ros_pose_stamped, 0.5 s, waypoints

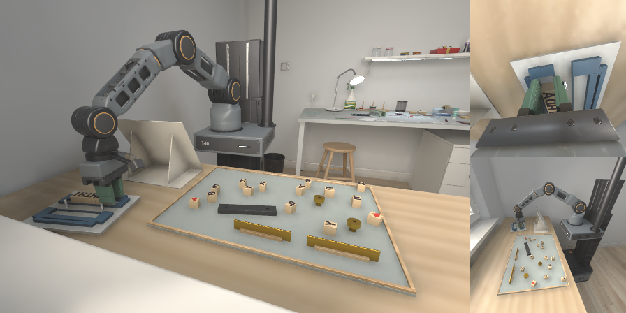R 621 -102 36, 0 0 -100, 98 18 0, 23. Base. Camera 996 361 312, -89 -31 -33, -32 95 -1
pose: {position: {x: 0.6208, y: -0.1022, z: 0.0360}, orientation: {x: -0.642, y: -0.767, z: 0.001, w: 0.000}}
gripper: {position: 0.0229}
base: {forward: 0.0000, left: 0.0000, turn_left: 0.000}

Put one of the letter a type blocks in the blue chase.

pose: {position: {x: 0.6208, y: -0.1024, z: 0.0354}, orientation: {x: -0.642, y: -0.767, z: 0.001, w: 0.000}}
gripper: {position: 0.0383}
